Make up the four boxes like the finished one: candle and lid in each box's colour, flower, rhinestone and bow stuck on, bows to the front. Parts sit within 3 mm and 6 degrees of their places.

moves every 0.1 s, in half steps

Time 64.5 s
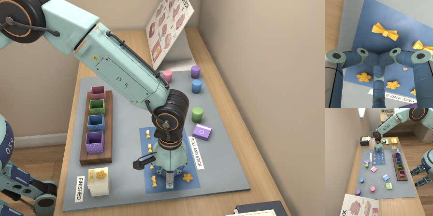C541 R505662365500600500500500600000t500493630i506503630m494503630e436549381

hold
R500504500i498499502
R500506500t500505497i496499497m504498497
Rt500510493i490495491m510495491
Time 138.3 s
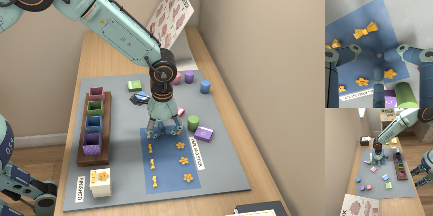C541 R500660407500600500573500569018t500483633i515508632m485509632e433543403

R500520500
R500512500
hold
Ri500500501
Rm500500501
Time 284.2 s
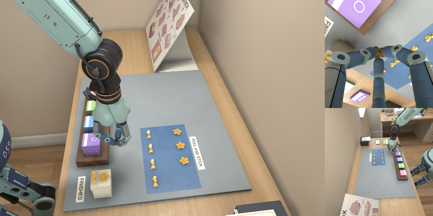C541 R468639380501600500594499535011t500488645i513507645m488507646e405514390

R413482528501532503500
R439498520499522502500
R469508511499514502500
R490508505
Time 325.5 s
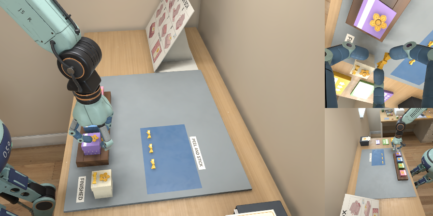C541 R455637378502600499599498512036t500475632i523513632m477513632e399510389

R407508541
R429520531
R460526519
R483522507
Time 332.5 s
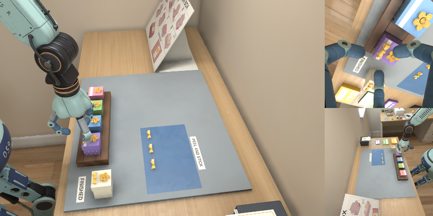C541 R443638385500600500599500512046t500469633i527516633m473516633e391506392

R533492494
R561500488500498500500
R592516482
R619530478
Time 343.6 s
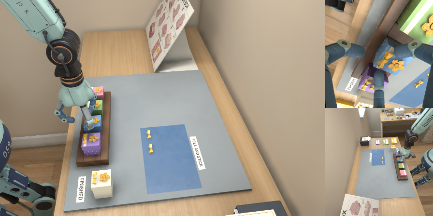C541 R440644404500600500599500510049t500469633i528517633m471517633e395508398

R500458500i499499500m501499500
R500466500m502499499
R500484500
hold
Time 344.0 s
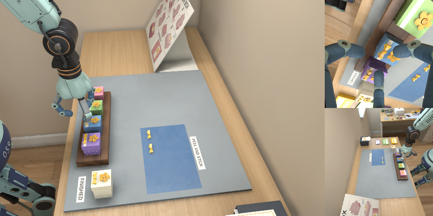C541 R440638404500600500599500510047t500469633i527516633m473516633e389505397

hold
hold
R503494499
R509490497
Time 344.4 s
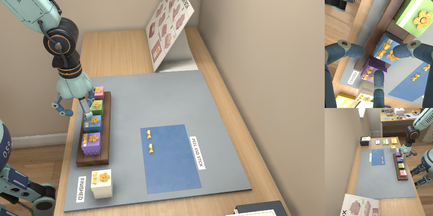C541 R440637403500600500599500511047t500469633i527516633m473516633e389505397

R535492490
R562500485
R596516477500498500500
R619530470
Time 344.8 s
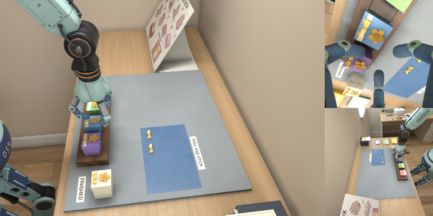C541 R456639399500600501599500511047t500469633i527516633m473516633e397509397

R629538465498498499500
R627540466
R619550470
R601556474499498497500
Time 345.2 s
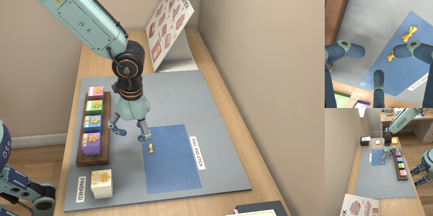C541 R483648392499600500599501512047t500469633i527516633m473516633e418524394

R564550483
R530538493
R509520499
hold
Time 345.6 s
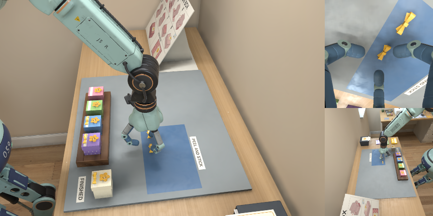C541 R489655391500600500599500513047t500469633i527516633m473516633e426533393

R500502500
hold
hold
hold
R498510499502500501500
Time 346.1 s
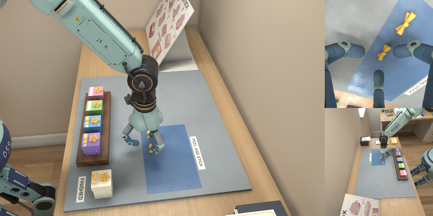C541 R489655391500600500599500513047t500469633i527516633m473516633e426533393

R496520499502502501500
R498526499
R500524500
R500516500
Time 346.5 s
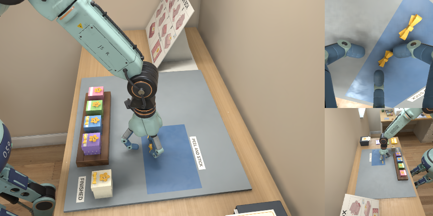C541 R489660391500600500599500512047t500469633i527516633m473516633e428536393

R500510500
R500506500
hold
hold
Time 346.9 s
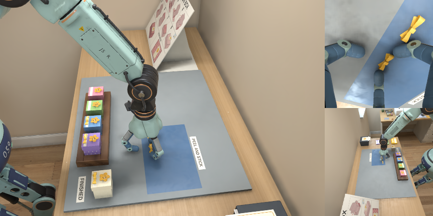C541 R489662391500600500599500512047t500469633i527516633m473516633e429536393

hold
Rt500503500i495497500m504497500
hold
Rm504497500
Rt500504500i497498500m503499500
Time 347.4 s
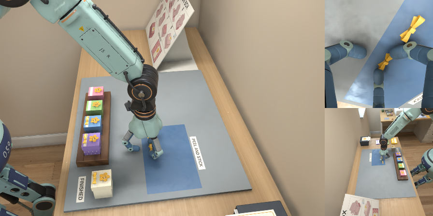C541 R489662391500600500599500512039t500472633i523513633m476513633e429536393

Rt500503499i498499499m502499499
hold
Rt500501499
hold
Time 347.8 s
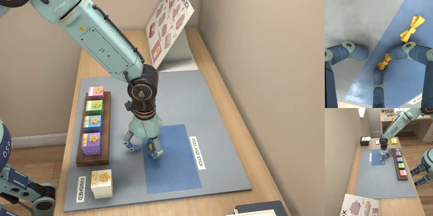C541 R489662391500600500599500512035t500475632i522512632m477512632e429536393

hold
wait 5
R492484504
R481464513
R450444530
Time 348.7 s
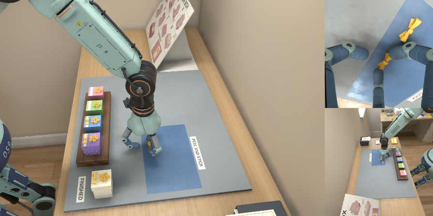C541 R488659391500600500599500512035t500475632i522512632m477512632e426533393

R421434548
R405428559
R401430564
R399432564501502503500
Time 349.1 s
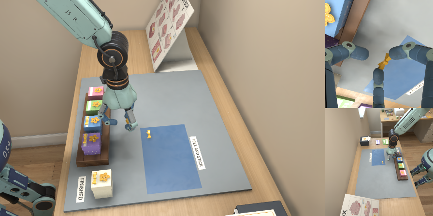C541 R468643403501600500599499512035t500475632i522512632m477512632e409517398

R397436565
R397450565
R402468562
R421498550
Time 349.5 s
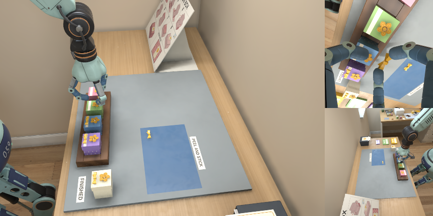C541 R446632417501600500599499511035t500475632i522512632m477512632e389506401

R444526536501502503500
R467546523
R484552510
R494534504
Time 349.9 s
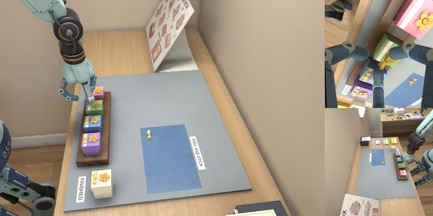C541 R438640422500600500599500510035t500475632i522512632m477512632e391507404

R497512501
hold
hold
hold
hold
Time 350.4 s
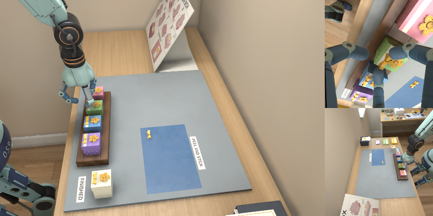C541 R437642422500600500599500510035t500475632i522512632m477512632e392508405

hold
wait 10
R500506500
R500510500498500499500
R503512499
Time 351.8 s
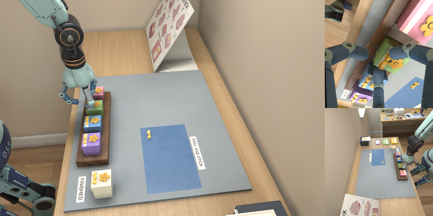C541 R437643422500600500599500510035t500475632i522512632m477512632e393508405

R500512500
R500510500
R500508500
R500506500
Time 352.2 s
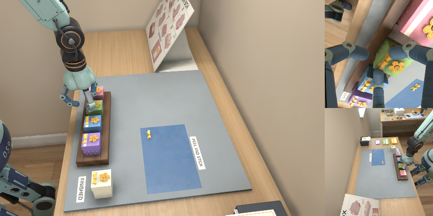C541 R437645422500600500599500510035t500475632i522512632m477512632e395509406

R500506500
hold
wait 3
Rt500498500i501501500m499502500
Rt500495501i504503501m497503501
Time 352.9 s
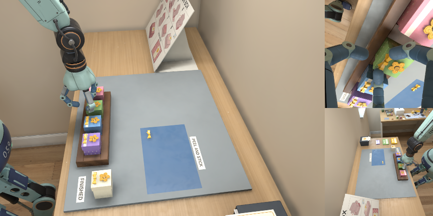C541 R437646422500600500599500510035t500475632i522512632m477512632e395509406

Rt500495501i504503501m496503501
Rt500496501i504503501m496503501
Ri504503501
Rm497502501
Ri503502501
hold
Rm498501501
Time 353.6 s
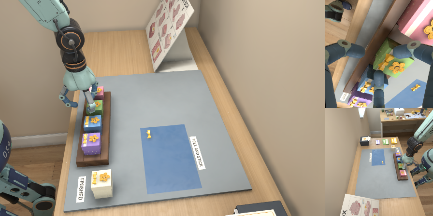C541 R437646422500600500599500510047t500469633i528516632m472516633e395509406

R500500500
hold
Ri501500501
hold
R500496500m500500501
R500486500
R500472500i499499500m501499500
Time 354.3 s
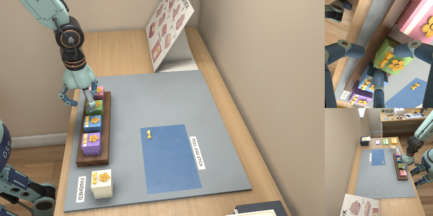C541 R437644422500600500599500510048t500469633i529516633m472516634e394509405

R500460500
R500466500m501499499
R500482500
hold
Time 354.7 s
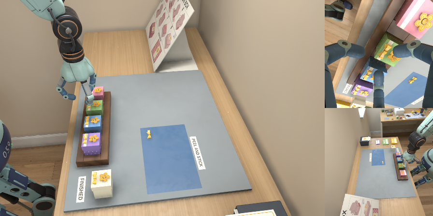C541 R437638422500600500599500510047t500469633i528516633m473515633e389506404

hold
hold
R505488497
R515478494
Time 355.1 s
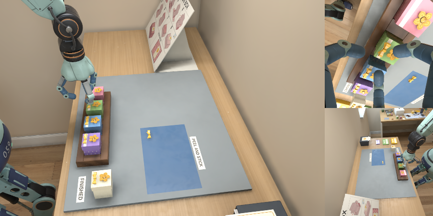C541 R438636422500600500599500510046t500469633i527516633m473515633e388506403

R540480486501498498500
R566494478
R597514469
R619534459500498500500
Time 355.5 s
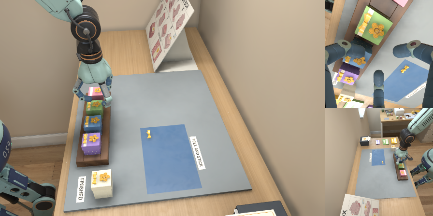C541 R455636417500600500599500511046t500469633i527516633m473515633e395509403

R626544457
R626548457
R616558460499498497500
R600564465
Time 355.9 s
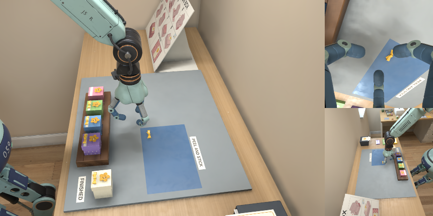C541 R480648408499600500599500513046t500469633i527516633m473515633e416523401

R564556477
R531542489
R509522499
hold
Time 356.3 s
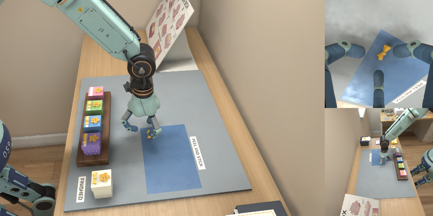C541 R487655405500600500599500513046t500469633i527516633m473515633e425532400

hold
hold
R498512499
R499522497499500502500
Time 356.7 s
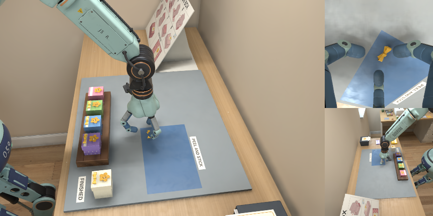C541 R486657405500600500599500513046t500469633i527516633m473515633e425532400

R501526498
R500524500
R498518499
R498512499
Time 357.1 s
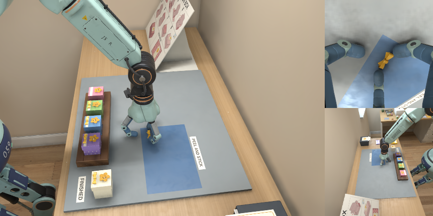C541 R487661405500600500599500513046t500469633i527516633m473515633e428535400

R500506500
hold
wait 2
Rt500503500i496498500m504498500
hold
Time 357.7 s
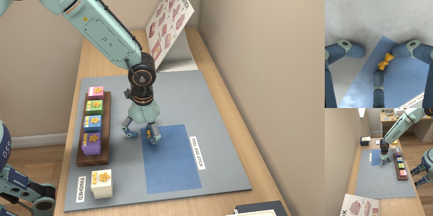C541 R487662405500600500599500513045t500469633i527515633m473515633e428536400

Ri495497500m504498500
Rt500502500i499499500m501500500
Rt500503499i498499498m502499499
hold
Rt500502499i498499499
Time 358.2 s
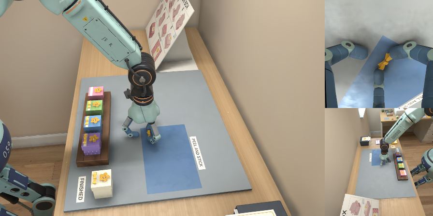C541 R487662405500600500599500513037t500474633i523513632m477513632e428536400

hold
Ri499500500
hold
hold
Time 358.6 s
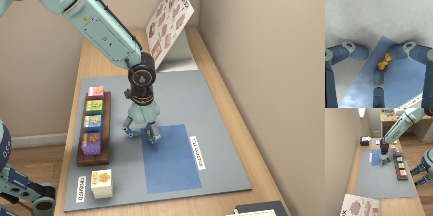C541 R487662405500600500599500513036t500475632i523513632m477513632e428536400

hold
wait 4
R492484506
R480464515
R453446535
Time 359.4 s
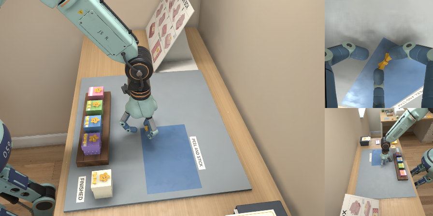C541 R484657407500600500599500513036t500475632i523513632m477513632e425533401

R423436555
R404428567500502500500
R399428570
R399430572
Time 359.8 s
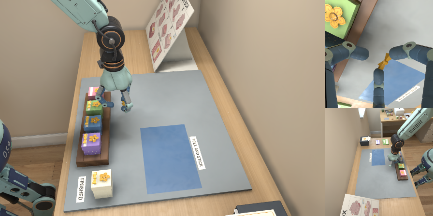C541 R463641422501600499599499512036t500475632i523513632m477513632e408517405

R399436572501502503500
R399448572
R402466569
R418496557
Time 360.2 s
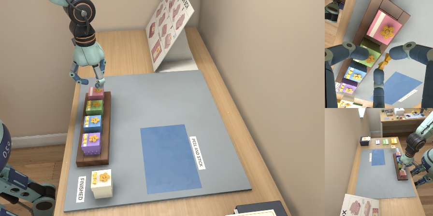C541 R442632436501600499599499511036t500475632i523513632m477513632e391507407

R442526542
R467546525
R485552514
R494534506
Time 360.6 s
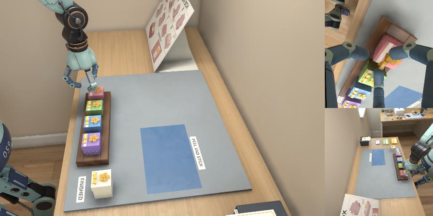C541 R436642441500600499599500511036t500475632i523513632m477513632e392509412

R497512501
hold
hold
hold
R501504498
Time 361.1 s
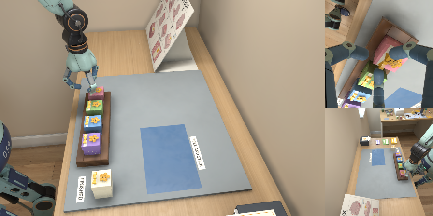C541 R435642441500600500599500511036t500475632i523513632m477513632e393510412

R501510498
R501512498
R500512500
R500512500502500501500
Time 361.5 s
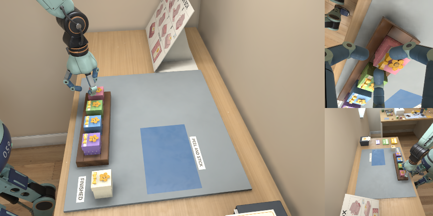C541 R436644441500600500599500511036t500475632i523513632m477513632e395511413

R500508500
R500506500
R500504500
hold
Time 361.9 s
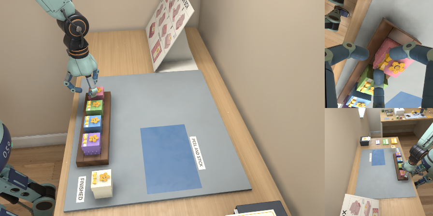C541 R436646441500600501599500511035t500475632i522513632m477513632e396511414

R500502500
hold
hold
hold
R500504500
hold
hold
hold
R500500500
hold
hold
hold
R500500500
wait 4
R500502500t500498500i501501500m499501500
R500504500t500496501i503502501m497502501
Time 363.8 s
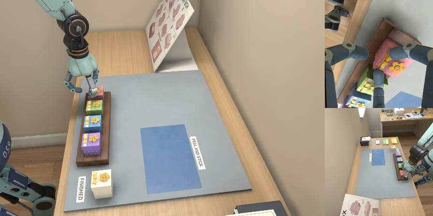C541 R436646441500600501599500511036t500474632i523513632m477513632e396511414

Rt500495501i504503501m496503501
Rt500496501i504503501
Ri504503501m496503501
hold
hold
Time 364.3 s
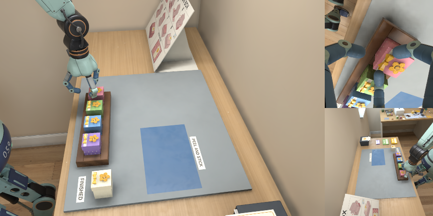C541 R436646441500600501599500511046t500469633i527516632m473516632e396511414

Ri502501501m497501502
hold
Rm498501502
hold
R500502500i501500501
hold
R500500500
R500490500i500500501
R500480500
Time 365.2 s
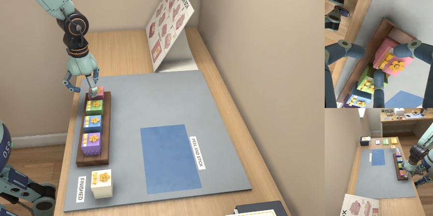C541 R436644441500600501599500511048t500469633i528516633m472516634e395511413

R500466500i499499500m501499500
R500460500i499499499m501499499
R500474500
hold
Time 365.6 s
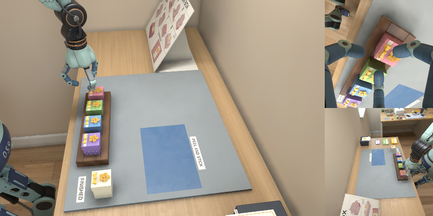C541 R435638441500600501599500511046t500469633i527515633m473516633e391508411

Rm501500500
hold
R499492497t500497503i507504508m493504508
R496458488t500489511i515509514m485509514
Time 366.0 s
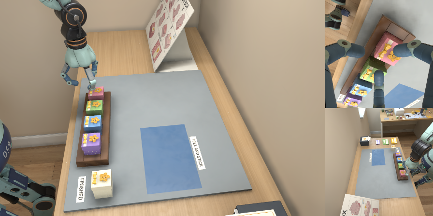C541 R435636440499600501599500511052t500468635i530517637m470518637e390508410

R490428478498500499500t500472513i523514512m477513512
R488418473i518511507m482510507
R490430478
R496458488
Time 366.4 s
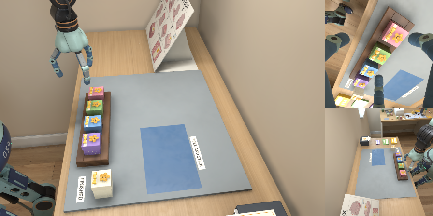C541 R433621436500600500599500511101t500442647i551529647m450529647e378502402

Rt500498500
Rt500499500
hold
hold
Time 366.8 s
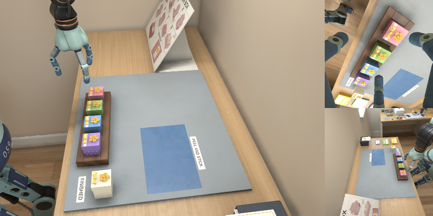C541 R433620436500600500599500511102t500440647i551530647m449529647e377502402

hold
hold
hold
hold
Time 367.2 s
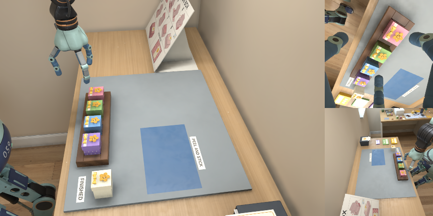C541 R433620436500600500599500511102t500440647i551530647m449529647e377502402

hold
hold
hold
hold
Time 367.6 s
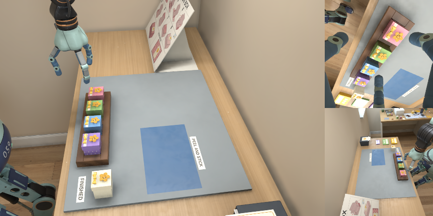C541 R433620436500600500599500511102t500440647i551530647m449529647e377502402

done
